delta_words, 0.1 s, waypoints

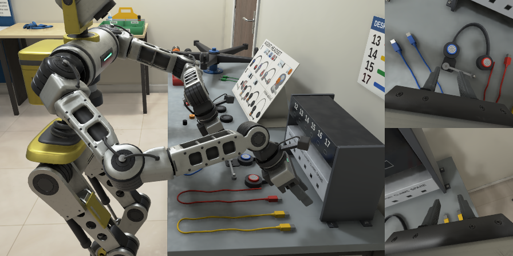R 281 517 661, 67 74 -5, -7 0 -100, 42. L 111 547 941, 45 89 8, 19 -1 -98, 42. Base. Camera 616, 1 46 89, 100 -1 0

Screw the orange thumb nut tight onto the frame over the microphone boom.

R away 1 tipleft 1 L left 29 away 95 tipnear 1 ccw 4 tipleft 4 B500500501
